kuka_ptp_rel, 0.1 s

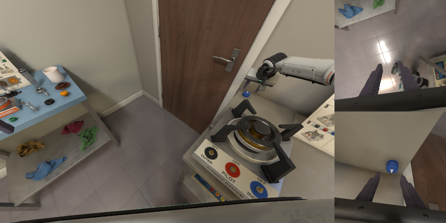R joints 96 46 -122 51 -96 48 53, 673 -564 63, 42 -35 -84, 63 78 -1, 57. L joints 113 89 -87 112 101 -113 -121, 330 449 229, 0 0 -100, 54 -84 0, 44. Torso joints 389. Base. Camera 148 -6 494, 65 -5 -76, -7 -100 0

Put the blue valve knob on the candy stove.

L: PTP_REL {A1 0.01, A2 -0.02, A3 0.01, A4 0.03, A5 0.02, A6 -0.02, A7 0.05}
